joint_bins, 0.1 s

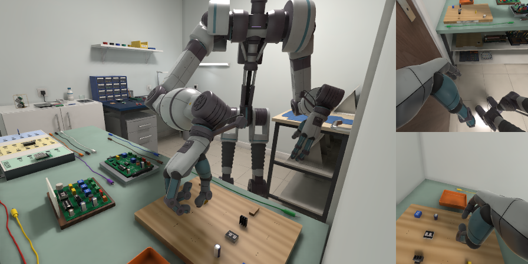R joints 36 30 -40 94 5 -80 89, 752 -223 65, 23 18 -96, 68 -73 2, 6, tips 24 40 134, 27 77 135, 8 55 93. L joints -22 19 5 138 37 -91 10, 256 187 50, -40 -26 -88, -91 25 34, 119, tips 21 14 152, 30 -130 154, 6 -130 154. Torso joints 569. Base. Camera 1132 -182 376, -95 -8 -31, -9 100 2

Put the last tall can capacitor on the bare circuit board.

132 124 126 121 130 136 123 13 128 128 128 128 128 128 128 128 128 128 128 128 128 128 128 128 255 128 128 128 128 128 128 128 128 128 128 128 128 128
